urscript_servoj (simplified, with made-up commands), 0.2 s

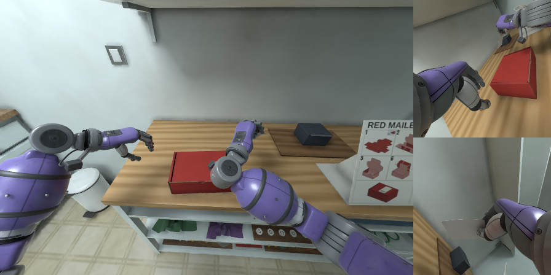R joints 57 26 -56 112 -56 -98 44, 549 -199 196, 52 -74 -43, 62 -1 78, 0, tips 16 42 123, 21 54 125, 5 53 124, -12 49 122. L joints 44 37 -1 109 74 -76 -30, 511 200 152, 22 -26 -94, -59 73 -34, 36, tips 15 -21 124, 21 -72 125, 4 -73 125, -13 -73 122. Torso joints 462. Base. Head -3 39. Camera 157 -4 501, 78 -4 -63, -5 -100 0
right: servoj([0.9875, 0.4498, -0.9780, 1.9624, -0.9790, -1.7137, 0.7646])
right: rq_move(255)
right: set_thumb([0.016, 0.042, 0.123])
right: set_index([0.021, 0.054, 0.125])
right: set_middle([0.005, 0.053, 0.124])
right: set_ring([-0.012, 0.049, 0.122])
left: servoj([0.7711, 0.6440, -0.0174, 1.8985, 1.2969, -1.3337, -0.5177])
left: rq_move(159)
left: set_thumb([0.015, -0.021, 0.124])
left: set_index([0.021, -0.072, 0.125])
left: set_middle([0.004, -0.073, 0.125])
left: set_ring([-0.013, -0.073, 0.122])
set_torso([0.462])
set_base([0.000, 0.000, 0.0000])
set_head([-0.0497, 0.6821])

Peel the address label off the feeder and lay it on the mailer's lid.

right: servoj([0.9631, 0.3214, -1.0111, 1.9312, -1.0860, -1.7218, 0.6985])
right: rq_move(254)
right: set_thumb([0.017, 0.051, 0.120])
right: set_index([0.020, 0.047, 0.122])
right: set_middle([0.005, 0.050, 0.123])
left: servoj([0.7696, 0.6438, -0.0165, 1.8986, 1.2978, -1.3330, -0.5187])
left: rq_move(158)
left: set_middle([0.004, -0.072, 0.125])
set_head([-0.0482, 0.6821])
